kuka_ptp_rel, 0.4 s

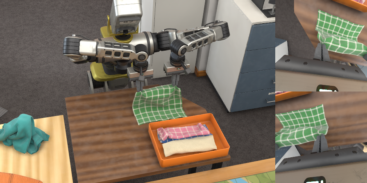R joints 134 14 -104 104 -49 80 -99, 325 7 939, 0 0 -100, 1 -100 0, 2. L joints 130 51 -102 121 -59 94 -112, 327 182 937, 0 0 -100, 0 -100 0, 2. Torso joints 233. Base. Camera 1632 -407 2164, -71 22 -67, 28 96 2

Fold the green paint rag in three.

R: PTP_REL {A1 -4.14, A2 -0.94, A3 -3.07, A4 -2.65, A5 -3.89, A6 -1.92, A7 -1.46}
R: GRIP(1.0)
L: PTP_REL {A1 -5.17, A2 -1.45, A3 -2.03, A4 -3.61, A5 -5.57, A6 -2.73, A7 -3.57}
L: GRIP(0.0)
